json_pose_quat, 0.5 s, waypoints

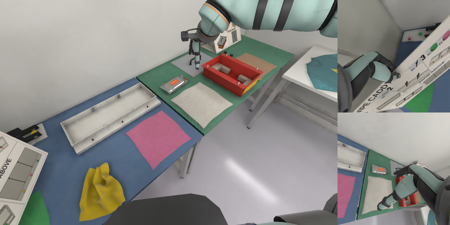R 556 -152 422, 0 0 -100, 100 0 0, 81, tips 13 -10 103, 18 89 104, 3 89 105. L 218 596 336, 1 -25 -97, -1 -97 25, 0, tips 13 -34 104, 17 -43 105, 2 -43 105. Base. Camera 73 -6 716, 63 -7 -77, -11 -99 0
{"right": {"position": [0.556, -0.152, 0.422], "rotation": [0.001, -0.707, -0.707, 0.002], "gripper": 0.081, "thumb": [0.013, -0.010, 0.103], "index": [0.018, 0.089, 0.104], "middle": [0.003, 0.089, 0.105]}, "left": {"position": [0.218, 0.596, 0.336], "rotation": [0.127, 0.992, -0.002, 0.005], "gripper": 0.000, "thumb": [0.013, -0.034, 0.104], "index": [0.017, -0.043, 0.105], "middle": [0.002, -0.043, 0.105]}, "base": [0.000, 0.000, 0.000]}

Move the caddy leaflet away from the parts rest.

{"right": {"position": [0.555, -0.153, 0.422], "rotation": [0.000, -0.707, -0.707, 0.001]}, "left": {"position": [0.136, 0.613, 0.334], "rotation": [0.126, 0.960, 0.248, 0.034], "thumb": [0.016, -0.060, 0.091], "index": [0.016, -0.025, 0.095], "middle": [0.004, -0.035, 0.100]}}
